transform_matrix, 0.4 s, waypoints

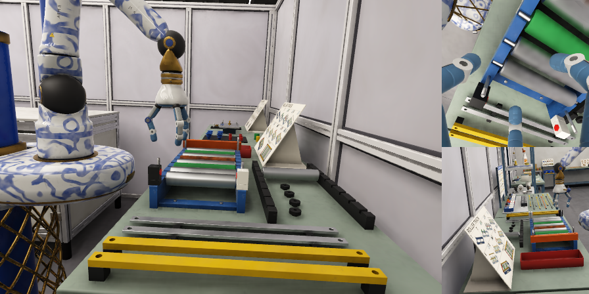R 355 25 163, 1 0 -100, 100 1 1, 85, tips 0 -51 147, 44 25 147, -44 25 147. Base. Camera 523 -718 286, -4 98 -19, 100 4 4
matrix: -0.014 1.000 0.011 0.355 1.000 0.014 0.000 0.025 0.000 0.011 -1.000 0.163; gripper: 0.085; thumb: 0.000 -0.051 0.147; index: 0.044 0.025 0.147; middle: -0.044 0.025 0.147
base: 0.000 0.000 0.000

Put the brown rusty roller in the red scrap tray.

matrix: -0.014 1.000 0.011 0.355 1.000 0.015 -0.001 0.026 -0.001 0.011 -1.000 0.163; thumb: 0.000 -0.050 0.147
base: 0.022 0.091 -0.001
